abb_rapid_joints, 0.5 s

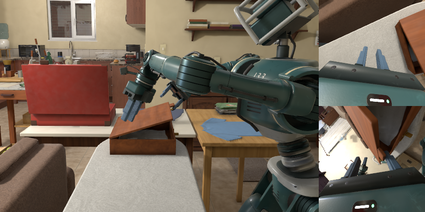R joints 68 113 -80 114 -21 49 -142, 365 -390 1046, 56 70 -45, -65 3 -76, 69. L joints 103 10 -91 87 -101 85 -140, 528 -24 1061, 42 -1 -91, -54 -80 -24, 26. Torso joints 389. Base. Camera 473 1040 1319, -5 -98 -20, -100 4 1
T_ROB_R: MoveAbsJ [67.7,113.0,-80.0,114.0,-20.6,48.7,-142.3], vmax, fine, tool0;
T_ROB_R: g_MoveTo 68.6;
T_ROB_L: MoveAbsJ [103.4,10.4,-91.3,86.6,-101.0,85.4,-139.6], vmax, fine, tool0;
T_ROB_L: g_MoveTo 26.1;
Set_torso [389.3];
Set_base [0.0,0.0,0.0];

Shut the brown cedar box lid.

T_ROB_R: MoveAbsJ [70.8,110.3,-96.4,110.6,-12.9,48.6,-161.9], vmax, fine, tool0;
T_ROB_R: g_MoveTo 68.4;
T_ROB_L: MoveAbsJ [103.4,10.4,-91.3,86.7,-101.1,85.4,-139.5], vmax, fine, tool0;
